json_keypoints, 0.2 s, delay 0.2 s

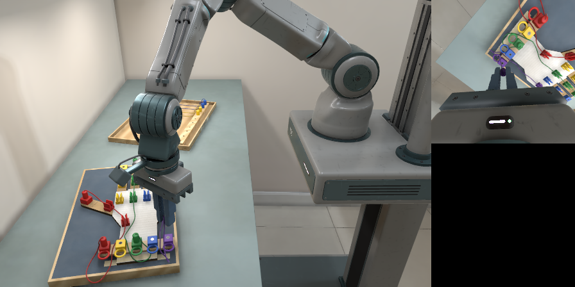R 494 312 105, 1 0 -100, 81 -59 1, 11. Base. Camera 389 839 569, 1 -87 -49, -100 0 -1
{"arm": {"points": [493.3, 311.8, 224.8, 481.7, 320.8, 104.7, 507.1, 302.5, 105.0]}, "base": [0.0, 0.0, 0.000]}

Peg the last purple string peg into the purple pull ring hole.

{"arm": {"points": [493.6, 312.8, 218.6, 486.5, 318.5, 98.6, 503.0, 306.5, 98.7]}, "base": [0.0, 0.0, 0.001]}
